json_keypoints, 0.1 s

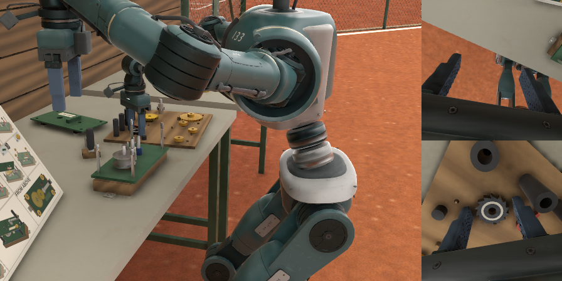R 439 -342 22, 0 -1 -100, 67 -74 0, 55. L 416 322 317, 0 0 -100, 0 -100 0, 80. Base. Camera 118 1154 559, 5 -93 -35, -100 -6 2
{"right": {"points": [439.0, -341.2, 142.1, 413.5, -314.0, 22.0, 464.0, -369.7, 22.2]}, "left": {"points": [416.9, 322.1, 436.9, 416.6, 271.9, 317.0, 416.4, 371.9, 316.8]}, "base": [0.0, 0.0, 0.000]}

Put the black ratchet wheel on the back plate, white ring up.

{"right": {"points": [439.0, -341.2, 142.1, 413.4, -314.1, 22.0, 464.2, -369.5, 22.3]}, "base": [-0.1, 0.0, 0.000]}
